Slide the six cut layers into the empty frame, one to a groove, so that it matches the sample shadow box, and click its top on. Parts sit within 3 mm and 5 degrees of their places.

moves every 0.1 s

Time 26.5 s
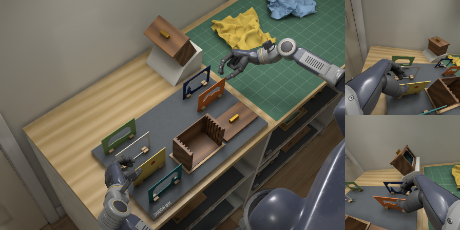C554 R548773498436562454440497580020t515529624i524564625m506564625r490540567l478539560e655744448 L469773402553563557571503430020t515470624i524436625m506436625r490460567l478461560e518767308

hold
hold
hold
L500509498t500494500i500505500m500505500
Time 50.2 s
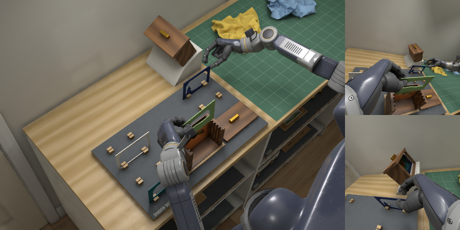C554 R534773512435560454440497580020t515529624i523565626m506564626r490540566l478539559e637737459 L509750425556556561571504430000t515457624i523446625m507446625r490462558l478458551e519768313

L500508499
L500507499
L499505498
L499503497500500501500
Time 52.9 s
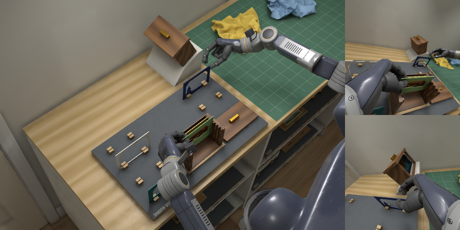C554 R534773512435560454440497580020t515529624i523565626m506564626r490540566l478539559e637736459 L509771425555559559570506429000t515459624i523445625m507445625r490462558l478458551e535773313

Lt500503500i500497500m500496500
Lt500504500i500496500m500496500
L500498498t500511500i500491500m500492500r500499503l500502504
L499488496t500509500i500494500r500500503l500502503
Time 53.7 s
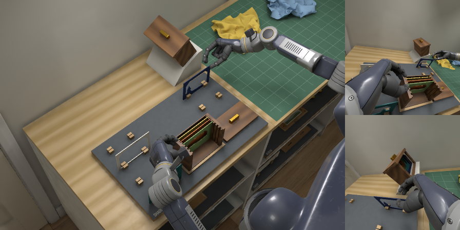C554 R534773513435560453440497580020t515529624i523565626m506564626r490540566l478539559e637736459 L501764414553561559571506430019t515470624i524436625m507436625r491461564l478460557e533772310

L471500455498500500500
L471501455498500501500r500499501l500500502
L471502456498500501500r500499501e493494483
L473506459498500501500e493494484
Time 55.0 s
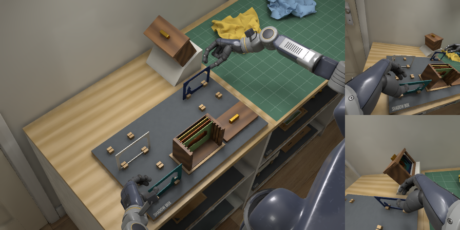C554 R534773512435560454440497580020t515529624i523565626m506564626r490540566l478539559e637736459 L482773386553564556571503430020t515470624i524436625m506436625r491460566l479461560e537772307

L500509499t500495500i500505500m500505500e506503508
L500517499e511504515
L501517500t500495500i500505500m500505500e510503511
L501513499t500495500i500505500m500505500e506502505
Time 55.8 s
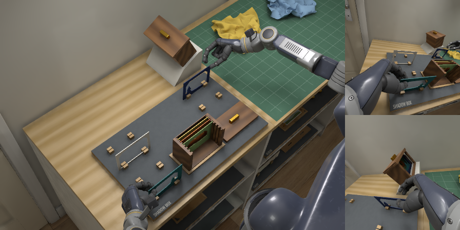C554 R534773512435560454440497580020t515529624i523565626m506564626r490540566l478539559e637736459 L482781386553564556571503430001t515462625i524446626m506446626r491460566l479461560e541774312

Lt500499499i499501499m500501499
Lt501490496i498504498m500504497r499500499l500500499
Lt502482492i497507496m499508495r499500497l500500497
Lt503477490i498510495m499511494
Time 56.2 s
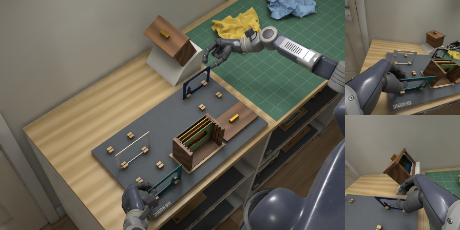C554 R534773512435560454440497580020t515529624i523565626m506564626r490540566l478539559e637736459 L482781386553564556571503430000t515460624i523447625m506447625r490460565l479461559e541774312

Lt503479491r500500497
Li498510496r500500497l501499497
hold
Lr500500497
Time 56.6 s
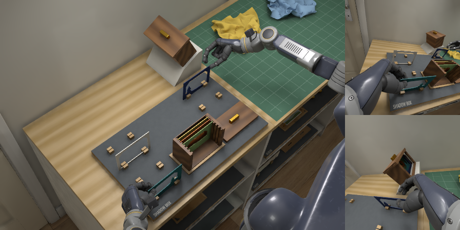C554 R534773512435560454440497580020t515529624i523565626m506564626r490540566l478539559e637736459 L482781386552564556571503430000t515459624i524448625m505447625r490460561l479460555e541774312

Lr500502498l500500498
hold
Lr500502499
hold
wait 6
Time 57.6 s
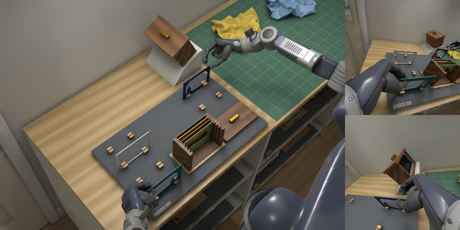C554 R534773512435560454440497580020t515529624i523565626m506564626r490540566l478539559e637736459 L482781386552564556571503430000t515459624i523448625m505447625r490462559l479460553e541774312

L500489499
L500477499
L501466499
L501457499e476493483
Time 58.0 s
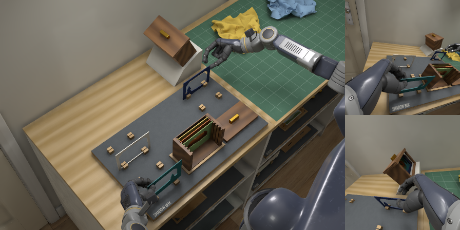C554 R534773512435560454440497580020t515529624i523565626m506564626r490540566l478539559e637736459 L482771386552564556571503430000t515459624i523448625m505448625r490462559l479460553e537773309

L502453500501500499500e470490481
L504453503e469488484
L511461514501500498500e474490493
L520473526e482494502
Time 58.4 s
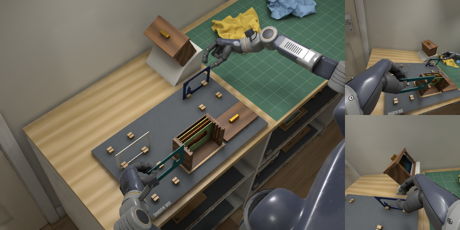C554 R534773512435560454440497580020t515529624i523565626m506564626r490540566l478539559e637736459 L484752389553563556571502430000t515459624i523448625m505448625r490462559l479460553e524768303

L527486534501500499500e492500508
L530497537501499499500e499503512
L531501538
L530502537501500499500
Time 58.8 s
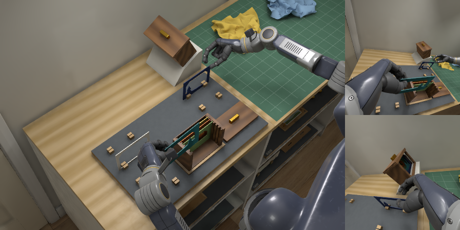C554 R534773512435560454440497580020t515529624i523565626m506564626r490540566l478539559e637736459 L495749403554562557571502430000t515459624i523448625m505448625r490462559l479460553e522768308

L529502537501500499500
L528502535501500499500
L523501527
L515500517
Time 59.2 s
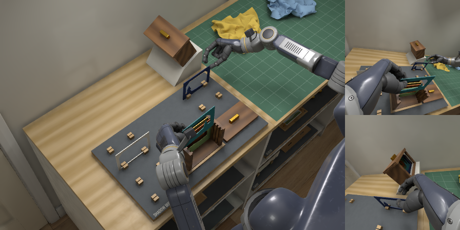C554 R534773513435560454440497580020t515529624i523565626m506564626r490540566l478539559e637736459 L509750421555561557571501430000t515459624i523448625m505448625r490462559l479460553e519769315

L507500508501499500500e496499503
hold
hold
hold
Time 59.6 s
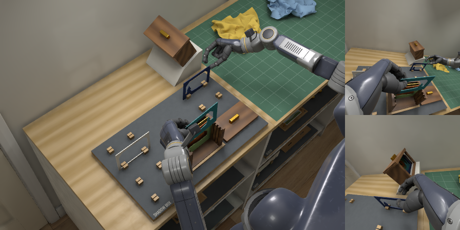C554 R534773512435560454440497580020t515529624i523565626m506564626r490540566l478539559e637737459 L510750423555561558572501430000t515459624i523448625m505448625r490462559l479460553e518769315

hold
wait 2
L500504499502501500500
L500507499504501501500
L500508499503501501500
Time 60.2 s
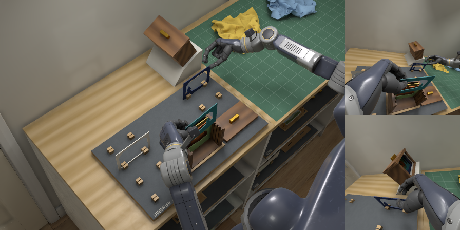C554 R534773512435560454440497580020t515529624i523565626m506564626r490540566l478539559e637737459 L510752423555559559571504430000t515459624i523448625m505448625r490462559l479460553e522770315

L501507498
L500504498
L499502498
L499501498499500502500
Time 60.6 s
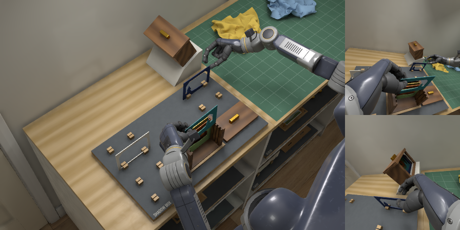C554 R534773512435560454440497580020t515529624i523565626m506564626r490540566l478539559e637736459 L510754423555559559571505429000t515459624i523448625m505448625r490462559l479460553e525771314

L501501499498500503500
L503503500498500502500
L503506501499500502500
L502504500499500501500
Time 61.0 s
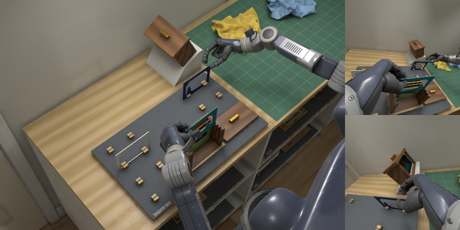C554 R534773512435560454440497580020t515529624i523565626m506564626r490540566l478539559e637737459 L511756424553562557570506429000t515459624i523448625m505448625r490462559l479460553e525771315

L500501499
hold
hold
hold
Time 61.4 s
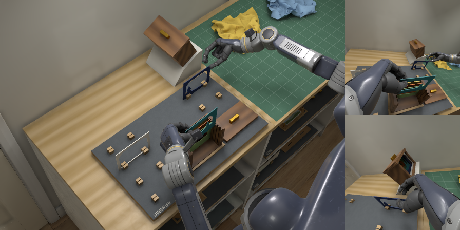C554 R534773512435560454440497580020t515529624i523565626m506564626r490540566l478539559e637737459 L511756424553563557570505429000t515459624i523448625m505448625r490462559l479460553e525771315

L501510499
L501521499
L500526499
L500526499500500501500
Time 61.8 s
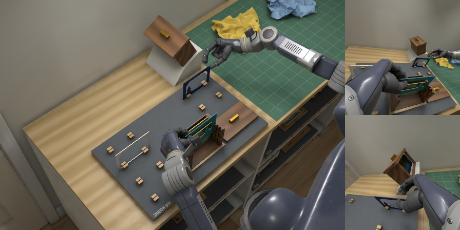C554 R534773512435560453440497580020t515529624i523565626m506564626r490540566l478539559e637737459 L511765424553563557570505429000t515459624i523448625m505448625r490462559l479460553e534773315

L501521498
L501514498e512501501
L500507499e502500499
hold
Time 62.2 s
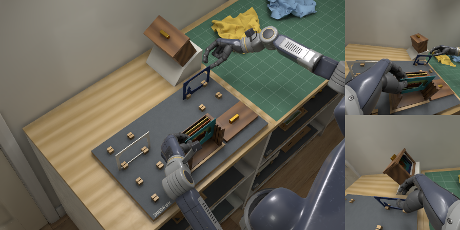C554 R535773513435560454440497580020t515529624i523565626m506564626r490540566l478539559e637736459 L511771424552563557570506429000t515459624i523448625m505448625r490462559l479460553e541774316

hold
hold
R500508499t500505500i500494500m500494500 L500500498t501489496i499505498m500505497
R500516498 L500501498t500499500i500500501m500501500
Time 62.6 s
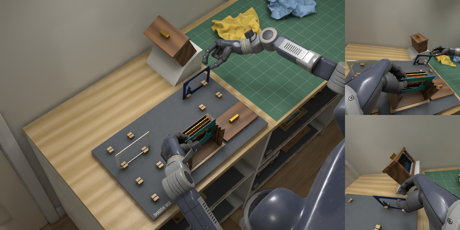C554 R534776512435560453440497580016t515531624i523562626m506562626r490540566l478539559e637737459 L511771424552563557570506429000t515459624i524447625m505447625r490462559l479460553e541775316

R500516498t500505500i500494500m500494500 Lt500502500i500498500m500499500
R500513499t500505500i500494500m500494500 Lt500503500i500497500m500497500
R500507498t500504500i500494500m500494500 Lt500503499i500496499m500496499
Rt500505500i500494500m500494500 L500498498t500508500i500491500m500491500r500500502l500500502
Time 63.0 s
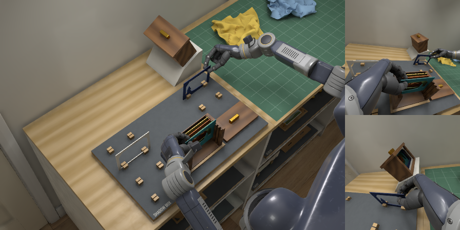C554 R534781512435560453440497580004t515536625i523556626m506555626r490540566l478539559e634740458 L511771424552563557570506429003t515462624i524444625m505445625r490462559l479460553e542775317

R501499499t500505500i500495499m500495499 L498489498t500508500i500492500m500491500
Rt500505500m500498499 L493481498r500499505l500499504
Rt500508497i499495498m499495497 L477484496500500499500i500497500m501497500r500499503l500500503
Rt501516493i498492497m499491495r500500497l501500498 L460491493l500500503
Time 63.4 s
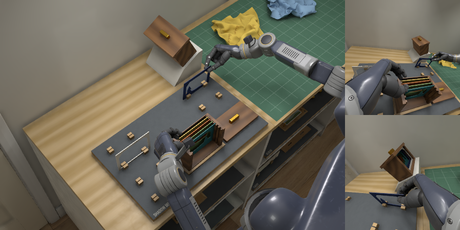C554 R534781512435560453440497580000t515539625i524552625m506553626r490540566l478539559e634740458 L503765423553563557570505429019t515470624i524436625m506436625r490461563l478460557e530772314

Rt502522489i497489495m499487493 L452496492r500499501
Rr500500497l501501497 L450499492501500499500r500499501l500500502e463484493
Ri497489496r500500497 L450501492r500499501e466483495
Ri498490496r500500497l500500498 L450501492500499499500r500499502e470483499
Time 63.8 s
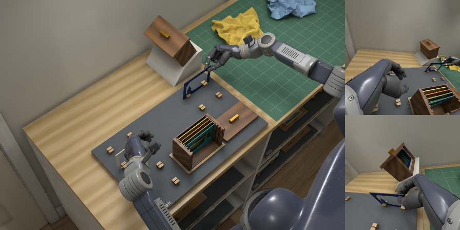C554 R534781512435560454440497580000t515540624i523551625m509551625r490540562l479540556e634740458 L481765420554562557570504429020t515470624i524436625m506436625r490460564l478460559e513765311

Rt503522491r500500497l500500498 L451500493l501501501e472483502
L452501493500499499500e473483503
Rr500501497l500501498 L455507493
L461512493
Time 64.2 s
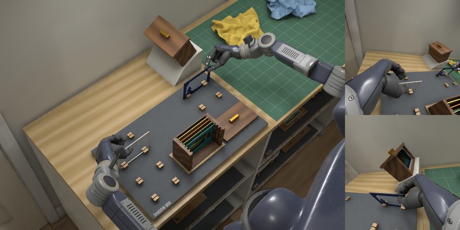C554 R534781512435560454440497580000t516539624i524550625m509551625r491540559l479541554e634740458 L460767417554562557571503429020t515470624i524436625m506436625r490460566l479461560e502758313

L476516495
Rr499501498l500501498 L491518498
L499512499
hold
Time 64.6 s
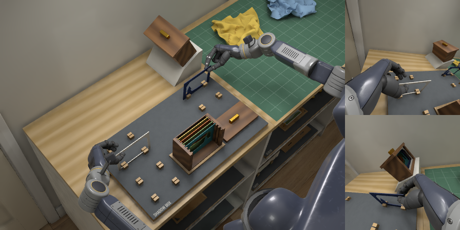C554 R534781512435560454440497580000t516539624i524550625m509551625r490541556l478542552e635740458 L455773417554561557571503430020t515470624i524436625m506436625r490460566l479461560e501757315

Rr500502499
hold
Rr500498501
hold
hold
Rr500498501
Rr500498501
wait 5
R501488499
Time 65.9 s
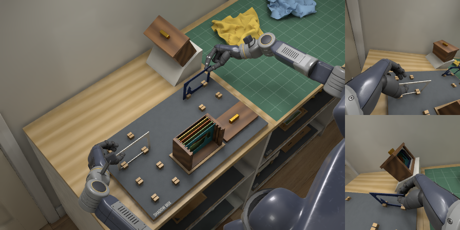C554 R534781512435560454440497580000t516539624i524550625m509551625r490538558l478542551e634740458 L455773417554562557571503430020t515470624i524436625m506436625r490460566l479461560e501758315

R501476500
R502463500e510482509
R501455499499500501500e511477511
R501451497
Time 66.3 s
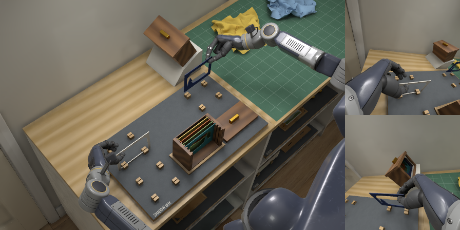C554 R534766512435560453440497580000t516539624i524550625m509551625r490538558l478542551e639733461 L455773417554562557571503430020t515470624i524436625m506436625r490460566l479461560e501758315

R501452492
R501462479499499500500
R501474464e522487499
R502486454499500501500e526491495
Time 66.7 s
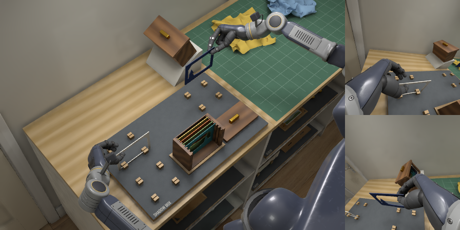C554 R534750506435559452440498580000t516539624i524550625m509551625r490538558l478542551e648726462 L455773417554562557571503430020t515470624i524436625m506436625r490460566l479461560e501758315

R502496450
R501500449499500501500
R501501449
R502501449498500500500e515484498
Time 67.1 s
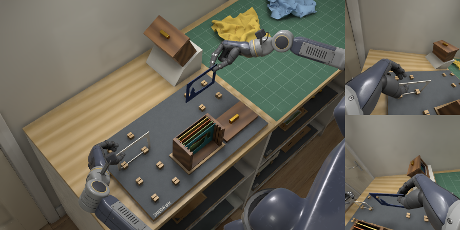C554 R535749481434558452440498580000t516539624i524550625m509551625r490538558l478542551e659723458 L455773417554562557571503430020t515470624i524436625m506436625r490460566l479461560e501757315

R502501450e512477501
R502501450e507475503
R501501448499499501500e505491500
R501501448498499501500
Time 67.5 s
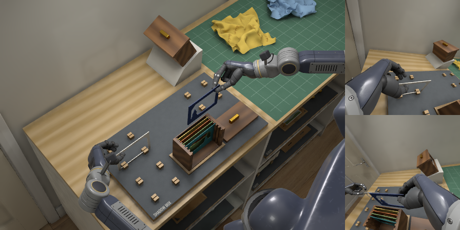C554 R535750459434557451440499580000t516539624i524550625m509551625r490538558l478542551e663714458 L455773417554562557571503430020t515470624i524436625m506436625r490460566l479461560e501758315

R501501452
R501500464
R501500476
R501500487500500500500
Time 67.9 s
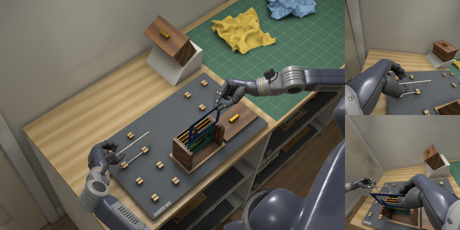C554 R535750443434556450440500580000t516539624i524550625m509551625r490538558l478542551e663729453 L455773416554562557571503430020t515470624i524436625m506436625r490460566l479461560e501757315

hold
hold
hold
hold
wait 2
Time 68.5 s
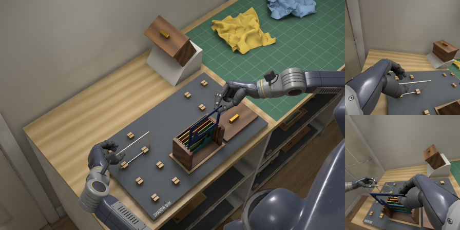C554 R535750442434556450440500580000t516539624i524550625m509551625r490538558l478542551e663730453 L455773417554562557571503430020t515470624i524436625m506436625r490460566l479461560e501757315

R501504500500500502500
R502508500500501503500
R502508500
R502506500
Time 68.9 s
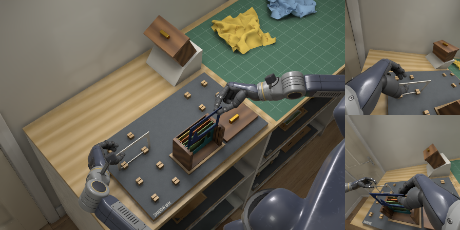C554 R536752442432554451441499581000t516539624i524550625m509551625r490538558l478542551e664733450 L455773417554562557571503430020t515470624i524436625m506436625r490460566l479461560e501757315

R502505500
R502503501
R501501500501500499500e498496503
R500501499502500498500
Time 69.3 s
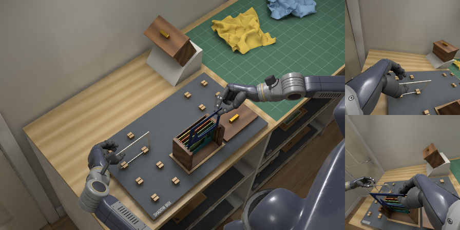C554 R536754442432555451441499581000t516539624i524550625m509551625r490538558l478542551e665733450 L455773417554562557571503430020t515470624i524436625m506436625r490460566l479461560e501757315

R499503497503500498500
R499505497502500498500
R499503498
R500501499
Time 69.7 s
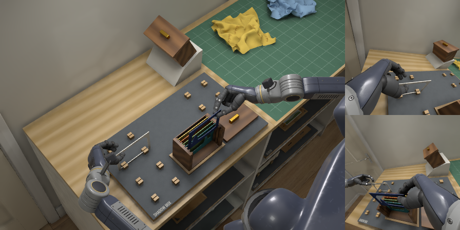C554 R535756442434558453441498580000t516539624i524551625m509551625r490538558l478542551e663735450 L455773416554562557571503430020t515470624i524436625m506436625r490460566l479461560e501757315

hold
hold
hold
R501511499
